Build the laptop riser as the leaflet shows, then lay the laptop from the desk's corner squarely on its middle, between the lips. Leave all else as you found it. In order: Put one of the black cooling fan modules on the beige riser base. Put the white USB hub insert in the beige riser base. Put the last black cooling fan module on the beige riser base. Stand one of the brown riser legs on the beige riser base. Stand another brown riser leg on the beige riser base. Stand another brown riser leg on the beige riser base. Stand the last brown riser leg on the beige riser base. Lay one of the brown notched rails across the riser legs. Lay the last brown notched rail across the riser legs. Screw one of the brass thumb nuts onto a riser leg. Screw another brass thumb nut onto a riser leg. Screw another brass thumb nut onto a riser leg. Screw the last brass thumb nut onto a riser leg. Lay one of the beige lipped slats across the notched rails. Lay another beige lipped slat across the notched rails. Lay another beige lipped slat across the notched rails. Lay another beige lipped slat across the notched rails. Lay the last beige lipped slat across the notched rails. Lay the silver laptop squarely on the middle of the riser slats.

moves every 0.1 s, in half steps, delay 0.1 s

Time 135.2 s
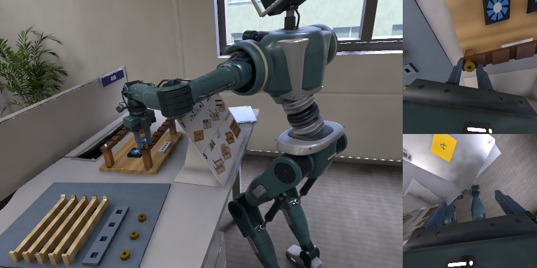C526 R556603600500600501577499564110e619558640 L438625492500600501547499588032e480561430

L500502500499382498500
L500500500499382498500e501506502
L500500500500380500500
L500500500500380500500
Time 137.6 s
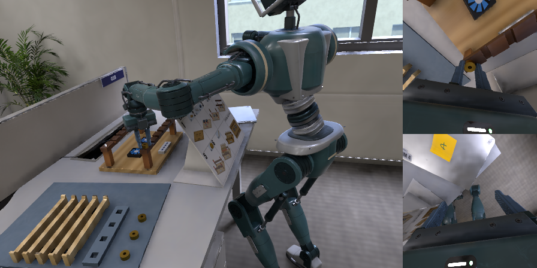C526 R557603600500600501577499564110e619558640 L438625492500600501596500526025e480560430

L500500500500614500500e501504502
L499500503500614500500
L499500503501612502500
L500500500501612502500
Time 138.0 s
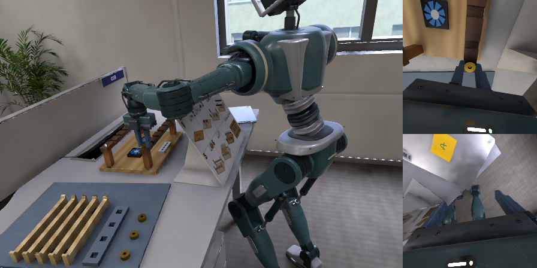C526 R556603600500600501577499564110e619558640 L438625492501600501588500453025e479561430

L500500500501604502500
L500500500501566502500e504506500
hold
hold
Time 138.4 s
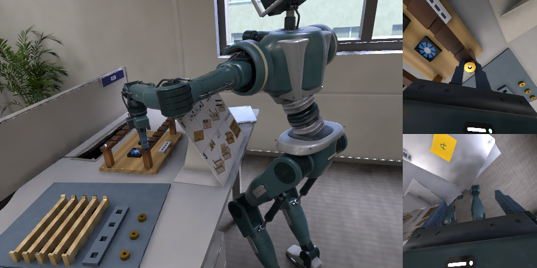C526 R556603600500600501577499564110e619558640 L438625492500600500538500407025e479560430

hold
L499500503501530502500
L499500503501554502500
L499500503500538500500
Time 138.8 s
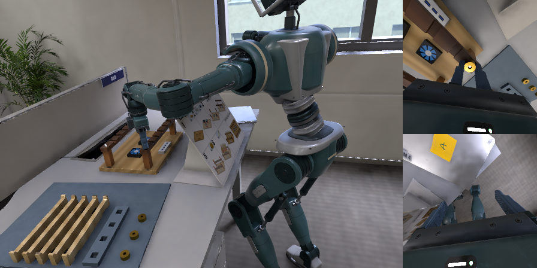C526 R556603600500600501577499564110e619558640 L438625492500600500528500404025e479561430

L501500502502514499500
hold
hold
L501500502500520500500
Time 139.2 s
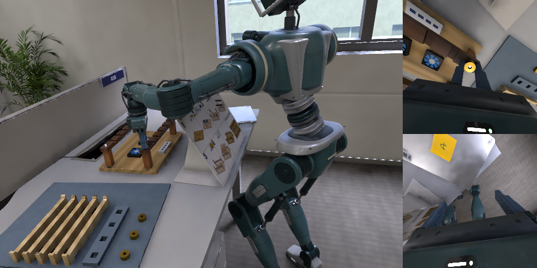C526 R556603600500600501577499564110e619558640 L438625492500600501512501401025e479560430

L501500502500534500500
L499500503501524502500
hold
L500500500502502499500
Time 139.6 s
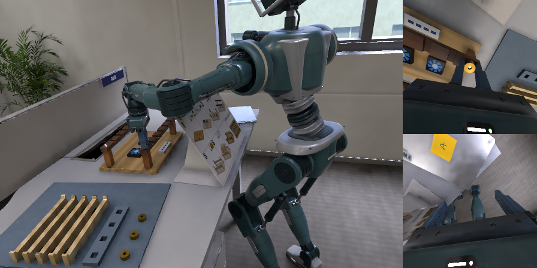C526 R557603600500600501577499564110e619558640 L438625492500600500496500400025e479560430

hold
hold
L500500500500500500512
hold
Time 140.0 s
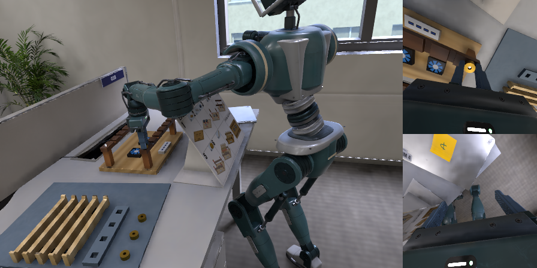C526 R557603600500600501577499564110e619558640 L438625492500600501495501400025e479560430

hold
L500500500
L500496500
L500480500
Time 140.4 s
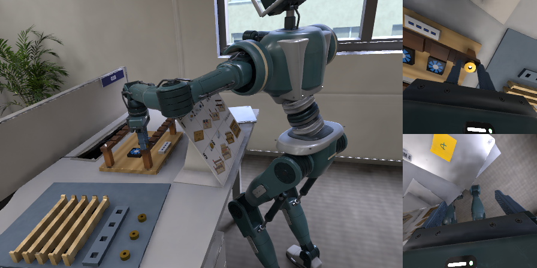C526 R557603600500600501577499564110e619558640 L438625492500600501495501400037e479560430

L500462496500494500503
L501458481500476500500
L502468467500458500500
L503486460500446500500e528510480
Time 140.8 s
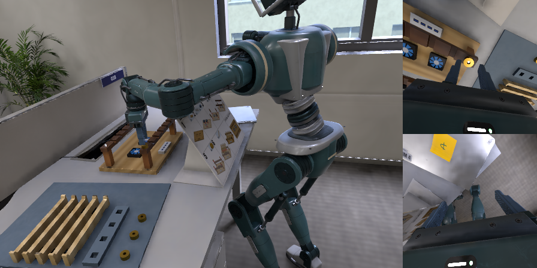C526 R556603600500600501577499564110e619558640 L438618491500600501503501400040e481560429

L503500455500440500500e531512478
L502508453500438500500e533508477
L502510451500438500500e532504480
L502510451500438500500e530504483
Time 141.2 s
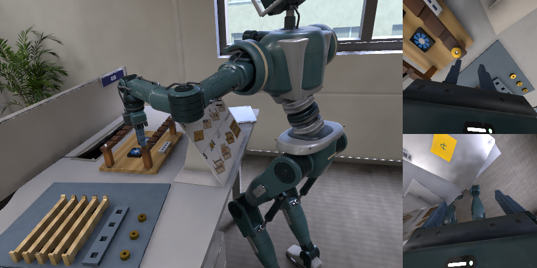C526 R556603600500600501577499564110e619558640 L439618480499600501551501414040e490562423

L502510453500436500500e530506483
L502512453500436500500
L503512452499438498500
L503512452499438498500
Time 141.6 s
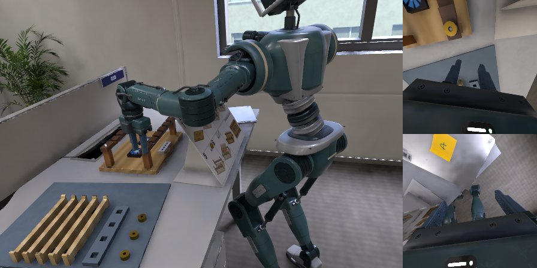C526 R557603600500600501577499564110e619558640 L439620469499600501585501448040e496563419

L502512453500438500500e527504487
L502512453500438500500e526512490
L502510453500436500500
L502512453500436500500
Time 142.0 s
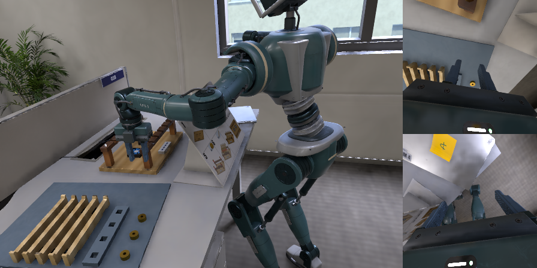C526 R556602600500600501577499564110e619558640 L439622459500600501600500493040e502564417

L503514452500438500500
L503512452500438500500e521504493
L503512452500438500500e524510494
L502512453500438500500e522512495
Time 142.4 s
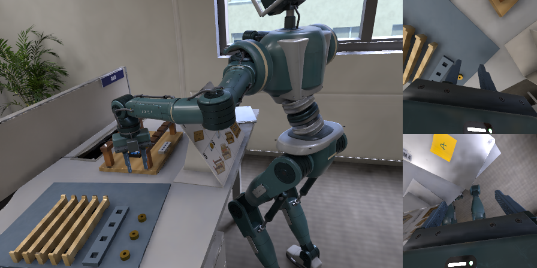C526 R557603600500600501577499564110e619558640 L440625448499600500591500540040e508566415

L502514453500438500500
L503514452499436498500
L502512453499436498500
L502514453500438500500e512510498
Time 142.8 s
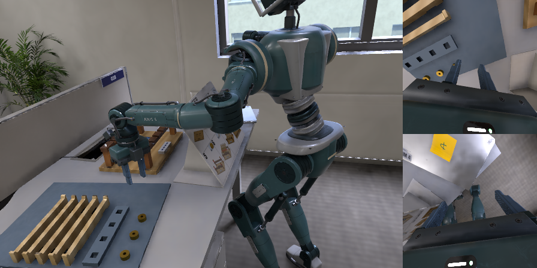C526 R557603600500600501577499564110e619558640 L440628439500600500567500575040e510566414

L503514452500438500500e517514497
L503514452500438500500
L502514453500438500500
L502514453500438500500
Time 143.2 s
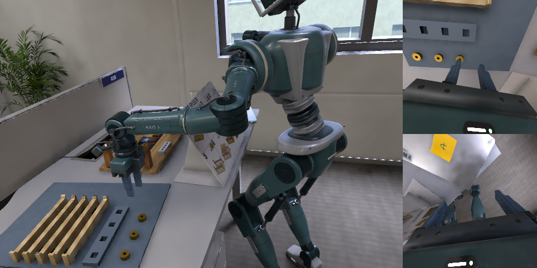C526 R556603600500600501577499564110e619558640 L441631427500600500519500598040e514568413

L502514453500436500500e509512500
L502514453500436500500e507514501
L503514452500438500500e503512501
L503514452500438500500
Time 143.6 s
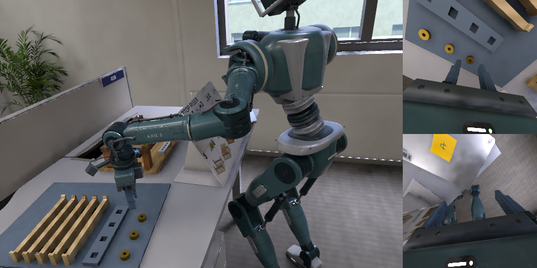C526 R557603600500600501577499564110e619558640 L441634417500600500471500596040e515570413

L503514455500438500500
L503512460500444500500
L501512465498452501500
L501508472498464501500
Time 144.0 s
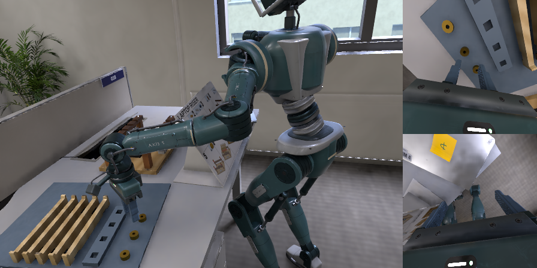C526 R556603600500600501577499564110e619558640 L441637408500600501435499576040e515571413

L499504482500478500500
L500502491500490500500
hold
hold
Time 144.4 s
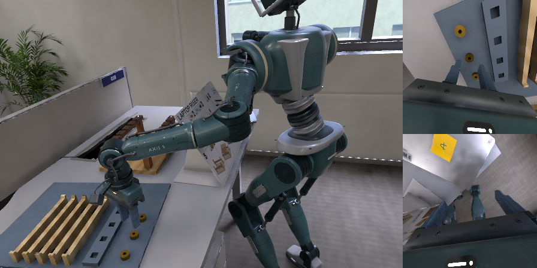C526 R556603600500600501577499564110e619558640 L441638404500600500422500562040e515572414

L500500500500500500500
hold
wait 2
L500514500
L500530500
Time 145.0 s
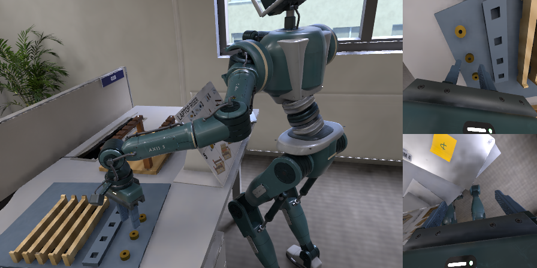C526 R557603600500600501577499564110e619558640 L441639404500600500422500562040e515572414

L500540500
L502546499
L502540499
L500528500499498498475e494518506
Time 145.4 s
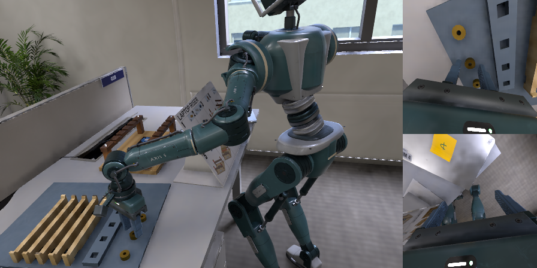C526 R556603600500600501577499564110e619558640 L442649404500600500422500562040e514576415

L498514501
L500504500500500500500
hold
hold
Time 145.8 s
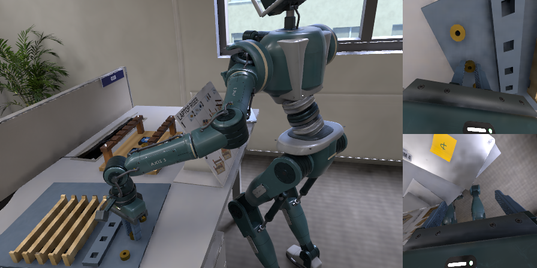C526 R557603600500600501577499564110e619558640 L442650404500600500422500562023e513577415

hold
L500496500
L499478503
L499458507
L503444530
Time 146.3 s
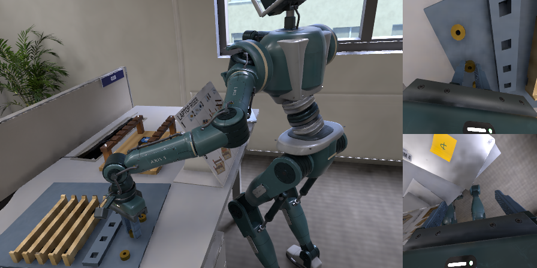C526 R556603600500600501577499564110e619558640 L441646404500600500421500562023e514575415

L506438561500502500500
L507444590
L507456611
L507464620502502499500e496496500
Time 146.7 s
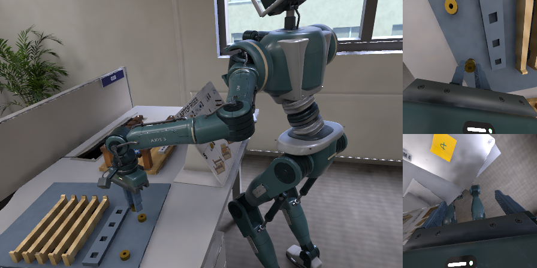C526 R557603600500600501577499564110e619558640 L443634423500600499422500563023e517571413

L508464621e481498504
L508464621502502499500e469496506
L508464621500504500500e457496510
L508462621e450500514
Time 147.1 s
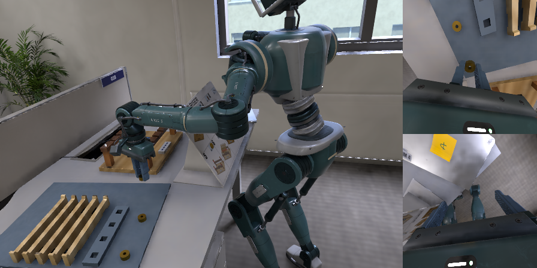C526 R557603600500600501577499564110e619558640 L445627446500600500423500564023e513570414

L508462621502502499500
L506464622502502499500
L506466622
L507470624502502499500
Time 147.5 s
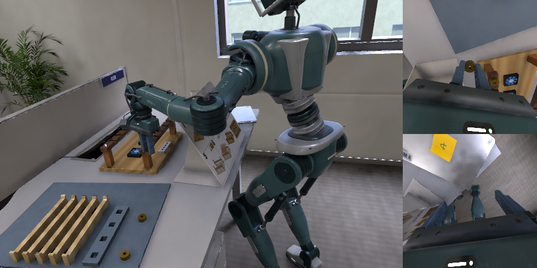C526 R556603600500600501577499564110e619558640 L447619473500600500424500565023e500568418

L509478623e412482551
L507488624501502502500e412482560
L508498626501504502500
L508504626
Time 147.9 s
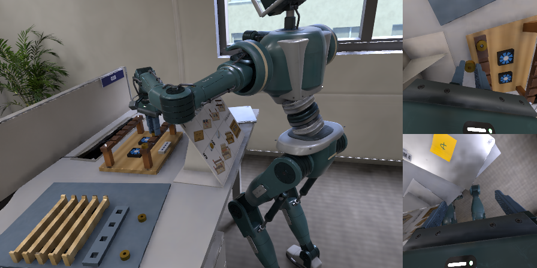C526 R556603600500600501577499564110e619558640 L449615504500600500426500567023e476562434

L508510626502502499500
L508512626
L506510627503502501500
L509510628
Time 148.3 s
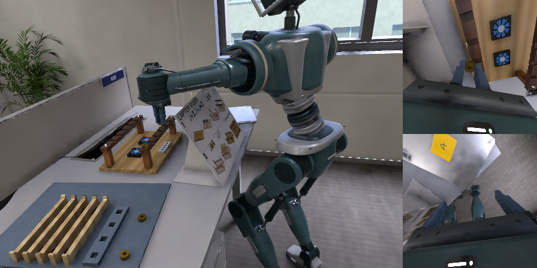C526 R556603600500600501577499564110e619558640 L452617531500600500427500568023e460555457

L508510626502502499500
L506510613e474484610
L506508597501502502500
L503504571501502502500
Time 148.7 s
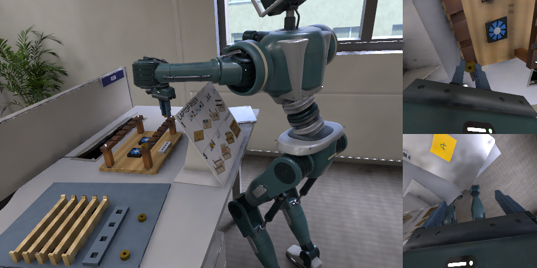C526 R557603600500600501577499564110e619559640 L454619556500600500428500569023e454552482

L501504547
L499502523
hold
hold
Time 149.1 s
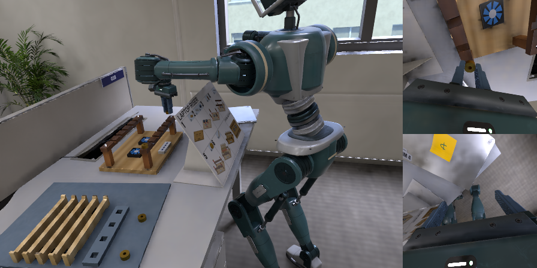C526 R556603600500600501577499564110e619558640 L454620563500600500428500569023e454552489

hold
hold
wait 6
L505506504500502500500
L509514511502502499500
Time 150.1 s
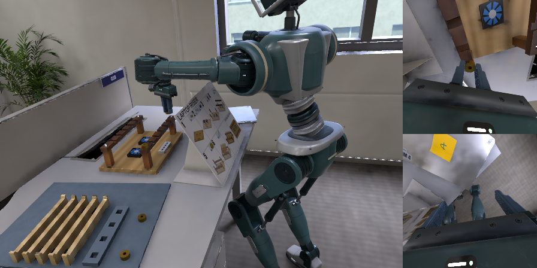C526 R557603600500600501577499564110e619559640 L454620563500600500428500570023e454552489

L509514511
L507508508
L505506504
L503508501
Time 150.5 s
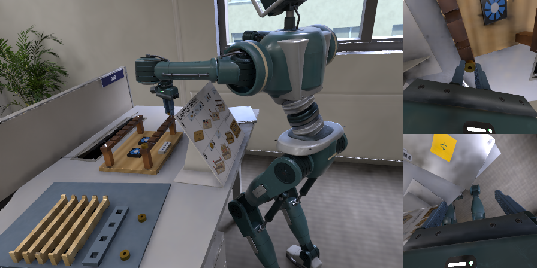C526 R557603600500600501577499564110e619558640 L456623565500600501429500570023e454553491

L500510500
L499510498500508500500
L500506500500550500500
L498502501498594501500e500496504
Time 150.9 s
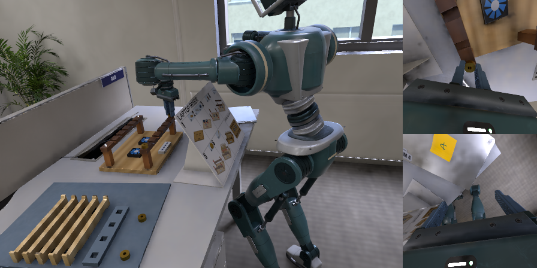C526 R557603600500600501577499564110e619558640 L456624564501600501441500581023e453554491

L498502501499612503500
L498502501501616502500
L500502500501616502500
L500502500501616502500e500500500
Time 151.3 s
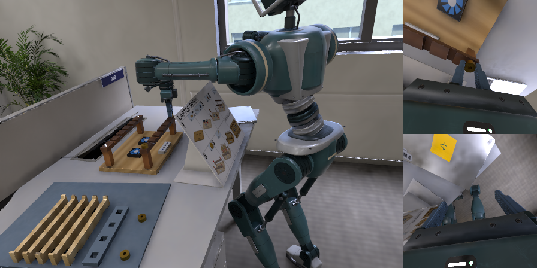C526 R557603600500600501577499564110e619558640 L456624565501600500523499597023e453554491

L500502500501616502500
L498502501501616502500
L500502500500618500500e500502500
L500502500500618500500
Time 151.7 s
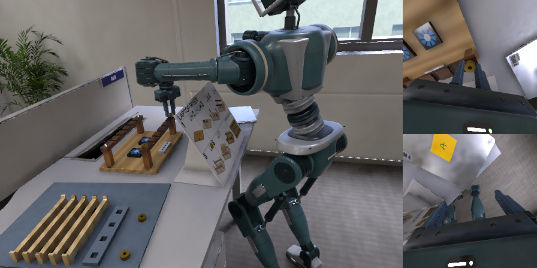C526 R557603600500600501577499564110e619558640 L456624565500600501584499554023e453555491

L500502500501616502500e500500500
L500502500501616502500
L500502500501616502500
L500502500500616500500e500500500
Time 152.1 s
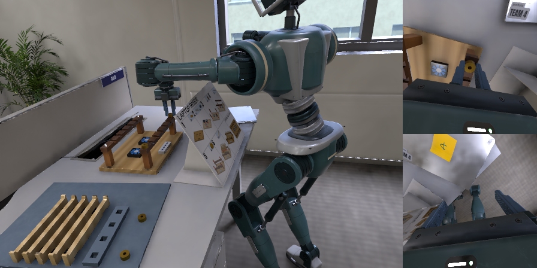C526 R557603600500600501577499564110e619558640 L456624565500600501591500459023e453555491

L500502500500616500500
L500502500501616502500
L500502500501618502500e500500500
L500502500501618502500
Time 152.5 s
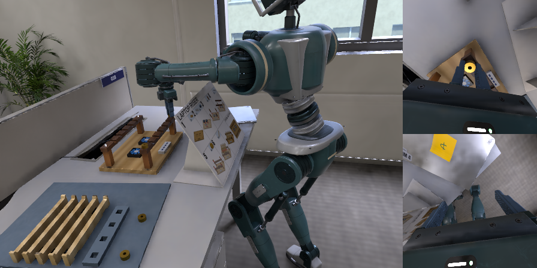C526 R557603600500600501577499564110e619558640 L456624565500600500526500403023e453555491

L500504500501616502500
L500504500500616500500e501496497
L500504500500616500500
L500504500500616500500
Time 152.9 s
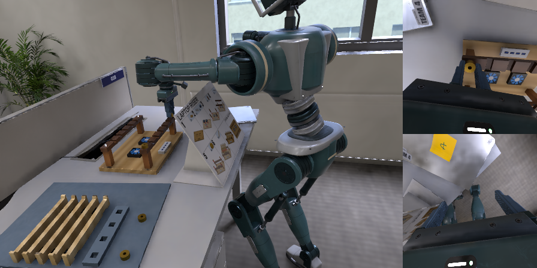C526 R557603600500600501577499564110e619559640 L456625565500600500442500418023e453555491

L499504498503618501500
L499504498502610499500e500500496
L500502500500568500500
hold
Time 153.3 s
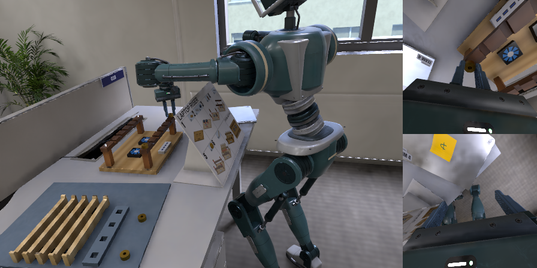C526 R557603600500600501577499564110e619558640 L456625564500600501402501478023e453555491

hold
hold
L500502500500450500510
L500502500500400500509
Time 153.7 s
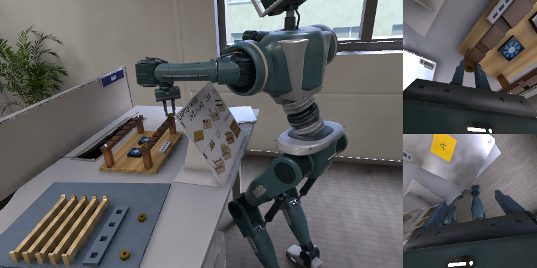C526 R557603600500600501577499564110e619558640 L456625564500600500403500475023e453555491

L500502500502384499500e500498500
L500498500502382499500
L500496500500382500500
L500498500499382498500e500498504
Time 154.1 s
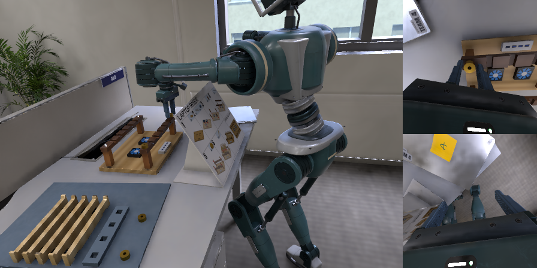C526 R556603600500600501577499564110e619558640 L456625564500600501468501405032e453555490

L499500503499382498500
L499500503500382500500
L500500500500382500500e500498500
L500498500502382499500
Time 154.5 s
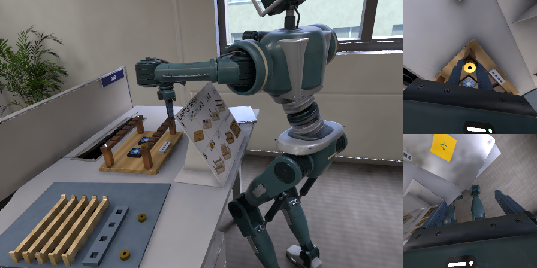C526 R556603600500600501577499564110e619558640 L456625565500600501554500416032e453555491

L500498500502382499500e501492502
L500500500499382498500
L500498500499382498500
L500498500499382498500
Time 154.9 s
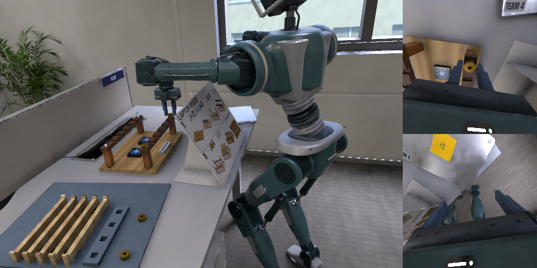C526 R557603600500600501577499564110e619559640 L456624565500600501598500478032e453554491

L500500500499382498500e500496500
L500500500500382500500
L500500500500380500500
L500502500499380498500e500498500
